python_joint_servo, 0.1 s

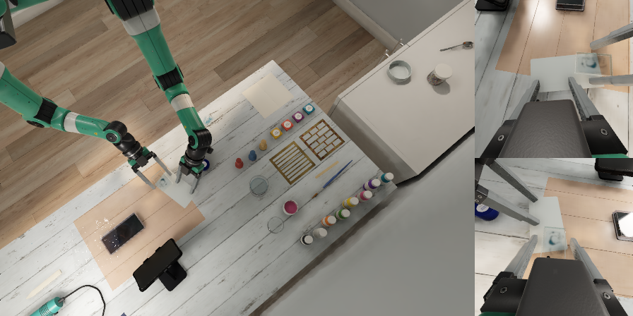R joints -55 -12 93 -35 -47 53, 273 17 19, 67 23 -71, 32 -95 0, 68. L joints 4 -1 87 -146 72 109, 332 95 17, 29 -51 -81, -87 -50 0, 60. Torso joints 410. Base. Camera 634 233 1072, -29 8 -95, 39 92 -4
right.servo_j([-0.968, -0.213, 1.617, -0.610, -0.826, 0.927])
right.gripper.move(0.068)
left.servo_j([0.078, -0.013, 1.514, -2.545, 1.257, 1.897])
left.gripper.move(0.060)
torso.move(0.410)
base.move(0.000, 0.000, 0.000)

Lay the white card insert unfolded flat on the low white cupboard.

right.servo_j([-0.966, -0.212, 1.612, -0.610, -0.822, 0.927])
right.gripper.move(0.038)
left.servo_j([0.078, -0.012, 1.509, -2.545, 1.253, 1.893])
